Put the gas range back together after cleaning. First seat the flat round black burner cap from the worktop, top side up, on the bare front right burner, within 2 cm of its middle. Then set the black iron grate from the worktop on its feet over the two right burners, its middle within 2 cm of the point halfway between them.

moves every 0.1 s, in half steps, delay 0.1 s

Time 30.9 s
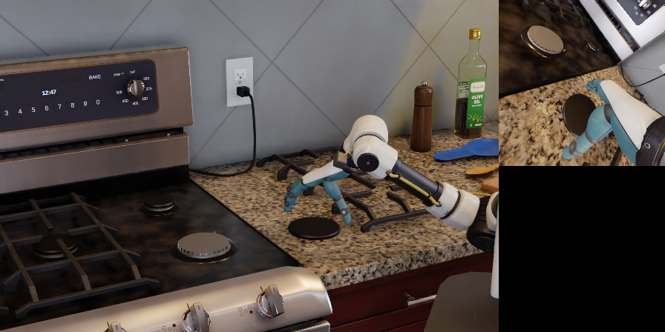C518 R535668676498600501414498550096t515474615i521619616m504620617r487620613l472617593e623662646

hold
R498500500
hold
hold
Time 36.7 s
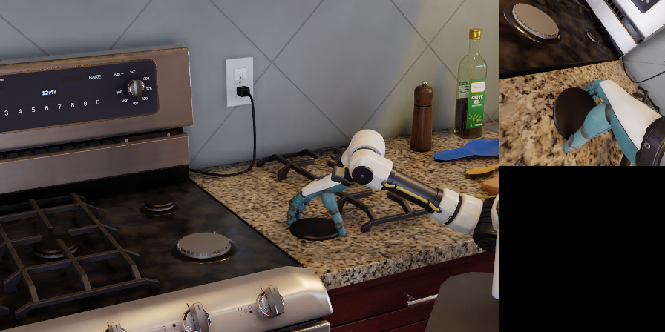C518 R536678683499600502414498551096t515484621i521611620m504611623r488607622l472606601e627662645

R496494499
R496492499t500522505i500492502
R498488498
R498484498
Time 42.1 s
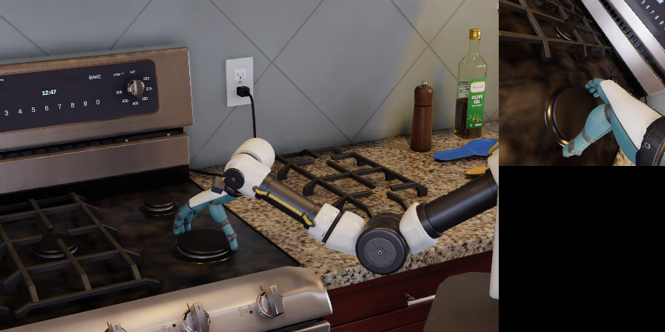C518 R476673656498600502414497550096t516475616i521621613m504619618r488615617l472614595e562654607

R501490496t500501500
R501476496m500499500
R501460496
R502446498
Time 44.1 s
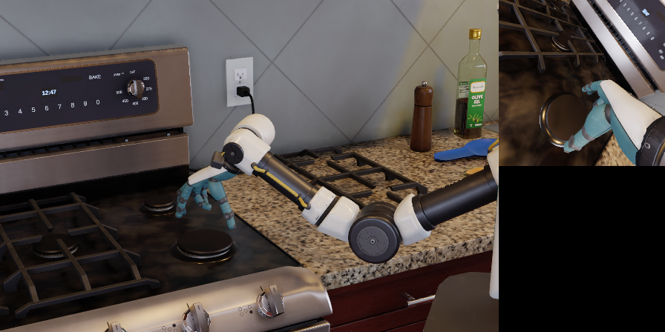C518 R476661656498600502414497550096t515484622i523608623m506610624r489548594l476557600e559649608

Rm500499501l501499482
Rr500500498l500500495
R507496505t500512501i500484501m500487500r500500495l500500497
R516496516m500488500
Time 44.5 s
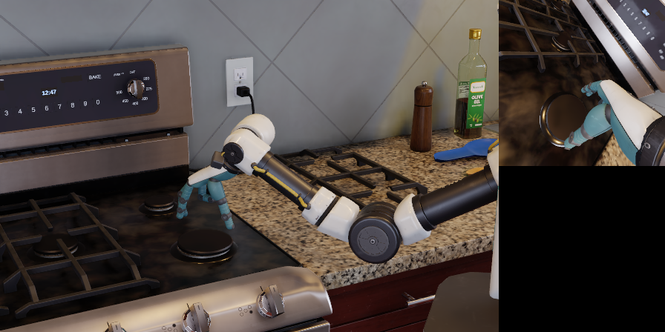C518 R476661656498600502414497550096t515487623i524606624m506607625r490540570l479539561e559649608

R535496533t500514501i500486501m500488500r500500497
R552494551502498502500i500495500m500490500
R564492565i500496500m500495500
R574492574502498502500m500495500
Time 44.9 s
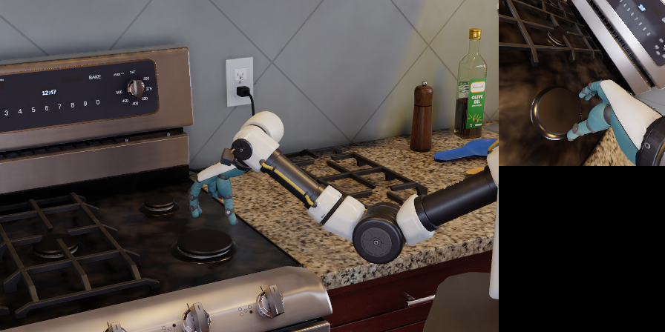C518 R481661662498600502414497550073t515503626i524589626m506591625r490540566l478539559e563652613

R578492577502498502500t500503498
R578494579504496501500t500503500i500496500m500494500r500500499
R581494581504496501500t500503500i500499500m500499500r500501500
R580492579504496501500i500501500
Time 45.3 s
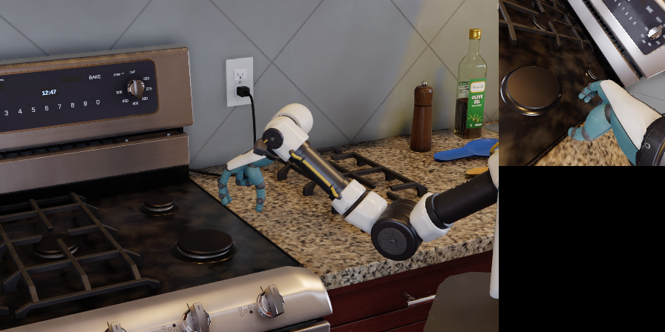C518 R499660681496600505412494548063t515507625i524585625m506585625r490540566l478539559e578656631

R578492579505496503500i500502500
R578492579505496503500
R578494579503496504500
R578492579502496502500
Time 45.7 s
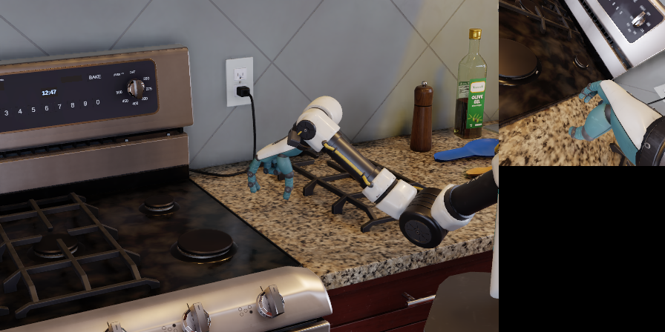C518 R513660696494600507411492546063t515508625i524586625m506586625r490541566l478539559e592655642

R581492581504496501500
R579492581505496503500
R578494579505496503500
R578496577
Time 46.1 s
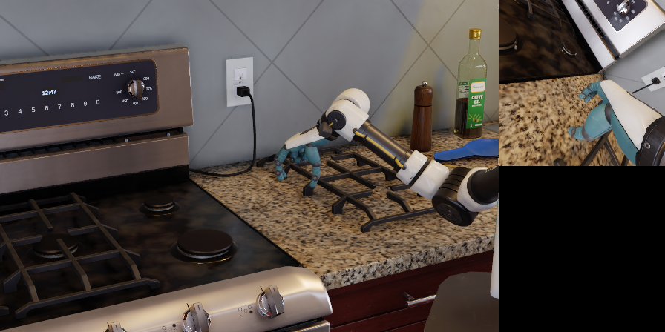C518 R529659713493599509410489542063t515508625i524586625m506586625r490541566l478539559e611648655

R578496579502498502500
R578500579505498503500
R576502578
R576506576502498502500
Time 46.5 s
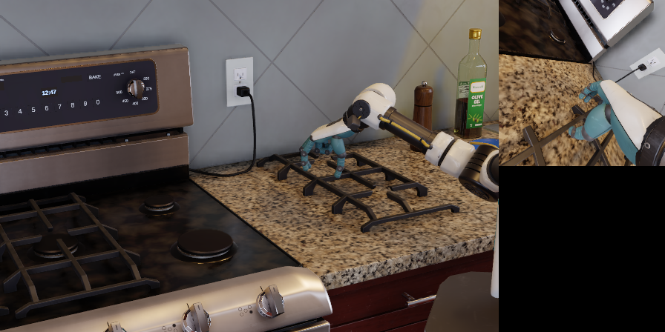C518 R544659730491599511409487540063t515508625i524586625m506586625r490541566l478539559e625638662

R567506569
R557506558
R542504540
R530502526
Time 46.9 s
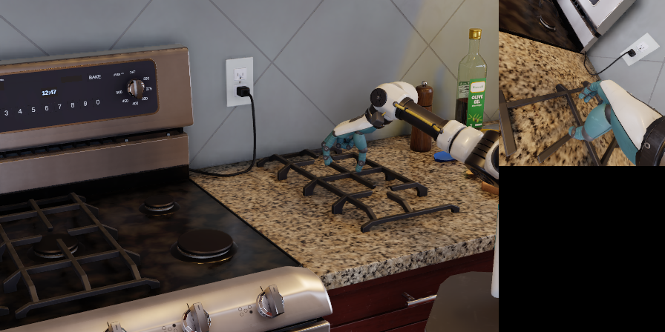C518 R560661747490599511409486540063t515508625i524586625m506586625r490541566l478539559e625631664

R518500514
hold
hold
hold
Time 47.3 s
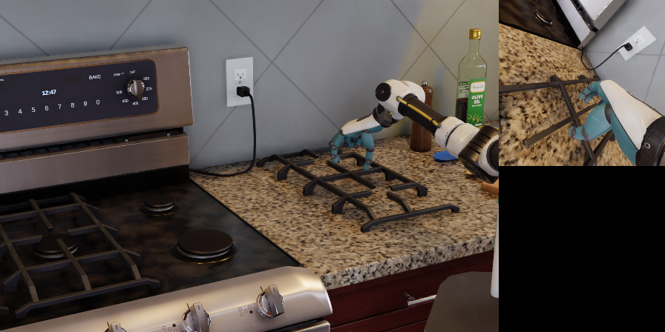C518 R563662750490599512409486539063t515508625i524586625m506586625r490541566l478539559e624630665

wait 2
R501498494
hold
R501496494
hold
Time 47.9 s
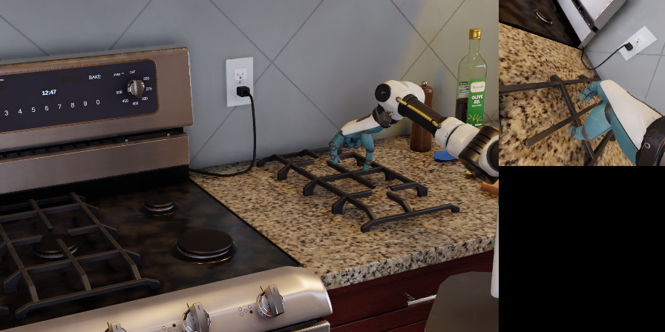C518 R562662750490599512409486539063t515508625i524586625m506586625r490541566l478539559e624630665

hold
R501508494
R501522494
R499532494
R498534498
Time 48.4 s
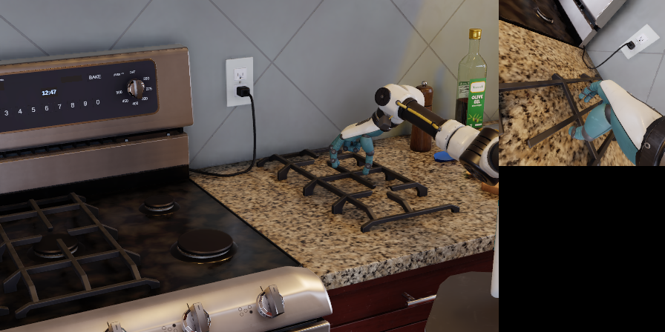C518 R562666750490599512409486540063t515508625i524586625m506586625r490541566l478539559e624632664

R498532498
R496526499t500504500i500495500m500495500
R498522498t500507500i500496500m500496500r500500499
R499516496t500504500i500496500m500496500r500499500
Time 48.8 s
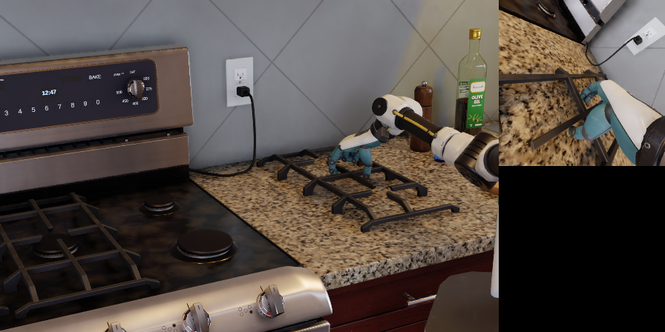C518 R561672750490599512409486540059t515510625i524584625m506584625r490541566l478539559e621633664

R501508496t500510499i500495500m500495499r500500499l501501499
Rt500501500i500499500m500499500r500500501l501500500
Rt500498500
R501494494t500503500i500495500m500496500l500500501
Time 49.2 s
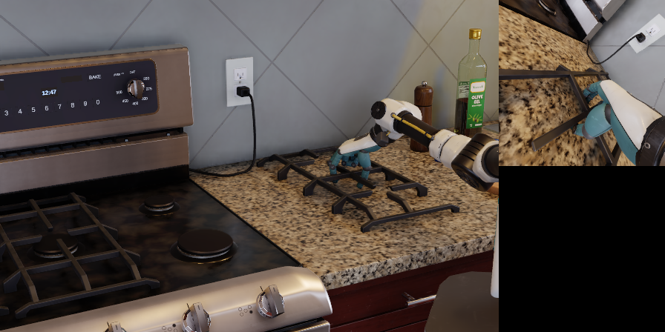C518 R561675751490599512409486540049t515516624i524580625m506580625r490540566l479539559e620634663

Rt500504500i500495500m500495500
Ri500495500r500500499
Rt500504500i500495500m500496500
Rt500504500i500495500m500496500
Ri500495500m500496500
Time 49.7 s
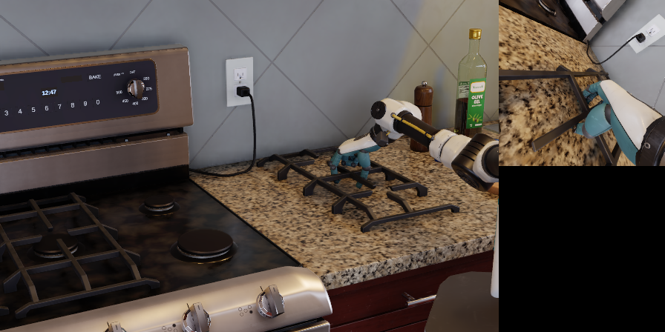C518 R561674751490599512409486540041t515519624i524574625m506575625r490540566l479539560e620634663

R501496494t500499500i500501500m500496500
Ri500501500m500496500
Rm500496500
Rm500496500
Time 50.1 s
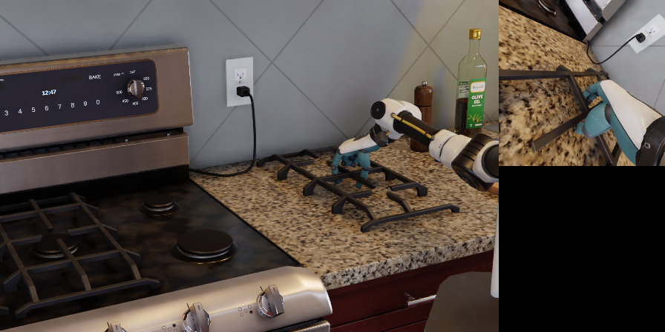C518 R561674751490599512409486540037t515519624i524574626m506569625r490540566l479539560e620634663

Rm500496500
Rm500496500
Rm500496500
Rm500496500
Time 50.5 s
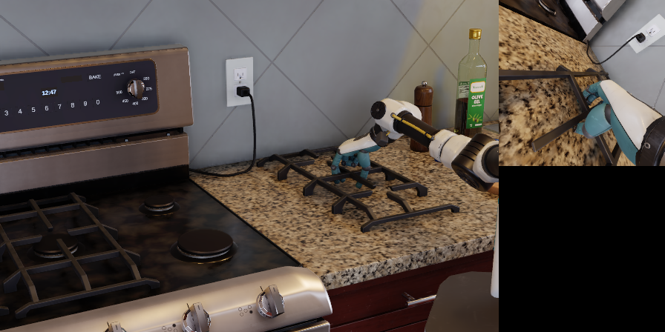C518 R561674751490599512409486540035t515519624i524574626m506564625r490540566l479539560e620634663

Rm500496500
Rm500496500
Rm500496500
Rm500495500
